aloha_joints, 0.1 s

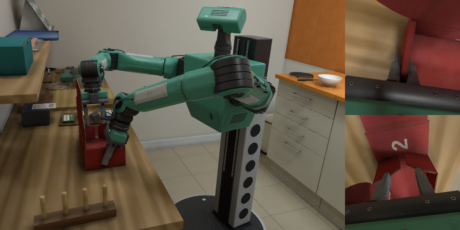R joints 96 35 -89 98 -80 81 -17, 598 -89 83, 3 24 -97, -99 16 1, 49. L joints 116 32 -124 106 85 -55 65, 637 140 31, 38 -6 -92, -17 -99 0, 10. Torso joints 523. Base. Camera 916 1039 538, -48 -80 -34, -86 50 4
[2.025, 0.563, -2.164, 1.851, 1.475, -0.961, 1.139, 0.09, 1.673, 0.604, -1.548, 1.710, -1.394, 1.408, -0.302, 0.45, 0.523, 0.000, 0.000, 0.000]

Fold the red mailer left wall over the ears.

[2.023, 0.570, -2.184, 1.894, 1.364, -0.917, 1.229, 0.07, 1.659, 0.600, -1.560, 1.705, -1.404, 1.401, -0.303, 0.46, 0.522, 0.000, 0.000, 0.000]
